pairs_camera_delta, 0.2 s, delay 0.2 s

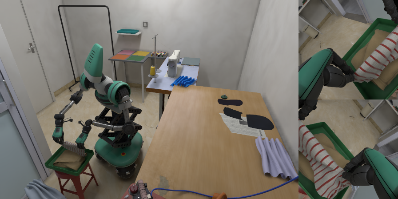R -755 369 1594, 1 87 50, 3 50 -87, 0, tips 17 43 124, 20 57 127, 5 52 126, -12 47 121, -28 49 110. L -564 397 1538, 1 86 51, 56 -43 71, 0, tips 15 -38 126, 20 -51 126, 7 -50 127, -13 -47 122, -27 -49 110. Base. Camera 1731, -1 -86 -51

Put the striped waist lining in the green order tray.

R: position x=-2 y=+22 z=+9 rotation rx=+0.1 ry=+0.0 rz=+0.1 thumb thumb_x=+1 thumb_y=+28 thumb_z=-14 index index_x=-1 index_y=-22 index_z=-9 middle middle_x=+0 middle_y=-9 middle_z=-4 ring ring_x=+0 ring_y=+0 ring_z=+0 little little_x=+0 little_y=+0 little_z=+0 | L: position x=+0 y=+23 z=+7 rotation rx=+0.0 ry=+0.2 rz=+0.0 thumb thumb_x=+4 thumb_y=-34 thumb_z=-16 index index_x=-1 index_y=+15 index_z=-7 middle middle_x=-2 middle_y=+11 middle_z=-6 ring ring_x=+0 ring_y=-1 ring_z=+0 little little_x=+0 little_y=+0 little_z=+0 | base forward=+0 left=+0 turn_left=+0.0
